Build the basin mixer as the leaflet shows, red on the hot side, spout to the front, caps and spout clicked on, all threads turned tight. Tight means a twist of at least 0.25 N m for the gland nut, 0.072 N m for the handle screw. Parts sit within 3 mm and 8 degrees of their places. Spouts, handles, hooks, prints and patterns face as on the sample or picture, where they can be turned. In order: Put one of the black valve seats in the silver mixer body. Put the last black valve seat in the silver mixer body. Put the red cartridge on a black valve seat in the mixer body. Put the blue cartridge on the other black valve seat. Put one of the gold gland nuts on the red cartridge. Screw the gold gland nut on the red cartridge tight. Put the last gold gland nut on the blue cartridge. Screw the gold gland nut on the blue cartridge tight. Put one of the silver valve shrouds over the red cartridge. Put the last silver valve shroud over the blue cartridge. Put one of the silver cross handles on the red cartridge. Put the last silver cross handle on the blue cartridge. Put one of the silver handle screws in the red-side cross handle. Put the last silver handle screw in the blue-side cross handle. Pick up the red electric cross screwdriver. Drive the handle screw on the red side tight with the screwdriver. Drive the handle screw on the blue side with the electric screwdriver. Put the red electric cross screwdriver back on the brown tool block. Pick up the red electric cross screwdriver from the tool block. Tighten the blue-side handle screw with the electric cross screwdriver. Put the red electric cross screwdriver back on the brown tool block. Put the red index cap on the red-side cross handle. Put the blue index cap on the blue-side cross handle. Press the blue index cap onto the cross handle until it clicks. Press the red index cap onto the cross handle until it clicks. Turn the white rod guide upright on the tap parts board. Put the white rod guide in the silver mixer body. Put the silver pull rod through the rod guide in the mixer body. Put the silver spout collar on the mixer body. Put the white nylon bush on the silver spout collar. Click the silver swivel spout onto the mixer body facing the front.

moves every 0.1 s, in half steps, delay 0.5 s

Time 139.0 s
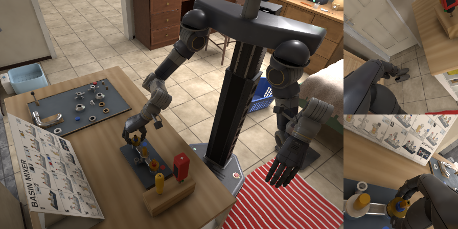C543 R468696413500600500402500480032t514522624i524570625m506568625r490543556l478542551e484677490 L596670362500600500564500577096t515512623i521394624m504394625r487393622l472396602e633686410

R501498504500394500500t501497500m500506500l500499503
R501498504500390500500t501499500r500498507l501498506
R498498502498390500500r500500504l500499503
R498500502498390498500r500500504l500500503
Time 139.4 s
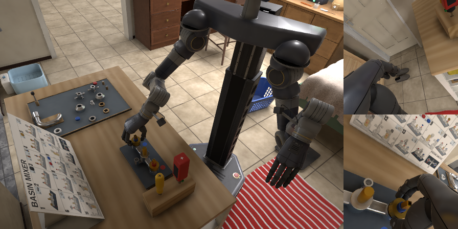C543 R468696412500600500410500457038t513519624i524572625m506572626r490543556l478542551e484677494 L596670361500600500564500577096t515512623i521394624m504394625r487393622l472396602e633686410

R498498502500390498500l500500502
R498496500498390500500r500500502
R500498500498388498500r500500502
R500498500500388498500l501500501e459442427
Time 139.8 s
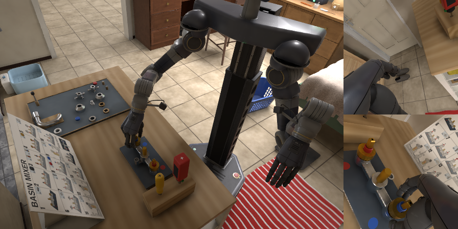C543 R468696413500600501467501406048t514515624i524578625m506578626r490541562l478540556e481675508 L596670362500600500564500577096t515512623i521394624m504394625r487393622l472396602e633686410

R502496500498390500500r500499501
R502496502498394500500
R502498502500412500500l500499501
R502498502500434500500e496458435
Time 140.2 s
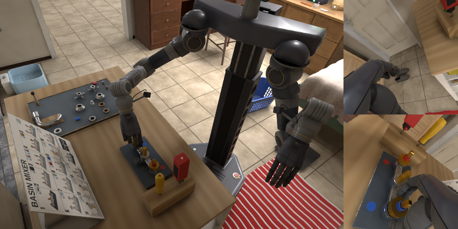C543 R468696413500600500556500417048t514515624i524578625m506578626r490541565l478540558e469663504 L596670362500600500564500577096t515512623i521394624m504394625r487393622l472396602e633686410

R500498502500464500500
hold
hold
hold
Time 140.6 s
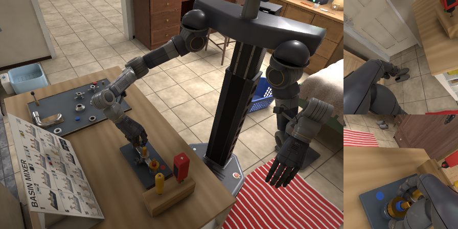C543 R468696413500600500596500472048t514515624i524578625m506578626r490540566l479540559e465654490 L596670362500600500564500577096t515512623i521394624m504394625r487393622l472396602e633686410

R502500502
R502500502
R502500502498496500500
R503500503498490500500
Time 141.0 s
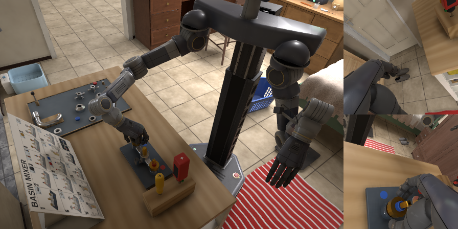C543 R468696413500600500600500495048t514515624i524578625m506578626r490540566l479539560e464648482 L596670362500600500564500577096t515512623i521394624m504394625r487393622l472396602e633686410

R503500503500490502500t501505500i500495500m500494500
R500500502
Rt500505500i500495500m500494500
Rt500504500i500495500m500494500
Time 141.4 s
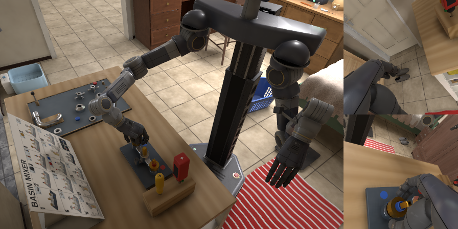C543 R468696413500600500600500495048t514515624i524578625m506578626r490540566l479539560e464648482 L596670362500600500564500577096t515512623i521394624m504394625r487393622l472396602e633686410

Rt500504500i500495500m501494500
Rt500499500i500498500m501499499
Rt501508498i499497499m500496498r500500499l500501499
Rt501516496i499493498m499492497r500500497l501500498
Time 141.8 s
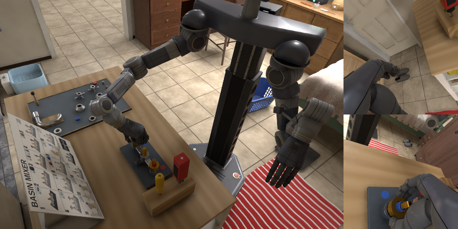C543 R468696413499600500600501500038t515520624i524573625m506572626r490540566l479539560e464648481 L596670362500600500564500577096t515512623i521394624m504394625r487393622l472396602e633686410

Rt502523494i499490497m499489496l501500497
Rt502521495r500500497l501500497
Ri498489498m500488496r500500497
Rr500500497l501500498
Rr500500497l500500498
hold
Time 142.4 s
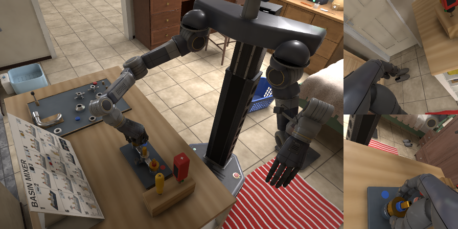C543 R468696413499600500600501500033t515522624i524570625m506570625r490540564l479539558e464648481 L596670362500600500564500577096t515512623i521394624m504394625r487393622l472396602e633686410

R500498502500510500500i499490497r500500497l500500498
R500498502500526500500
R500498502498550500500
R500498502498574500500t501521495m500489497r499501499l500501499
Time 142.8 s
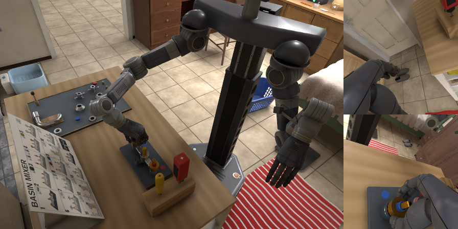C543 R468696413499600500600501500032t515522624i524570625m506570625r491540561l479539555e464648481 L596670362500600500564500577096t515512623i521394624m504394625r487393622l472396602e633686410

R500500502500588500500e510544580
R500500502500596498500
R500500502500600498500m499489496r500502499l500501499
R502500502500600500500e532542569
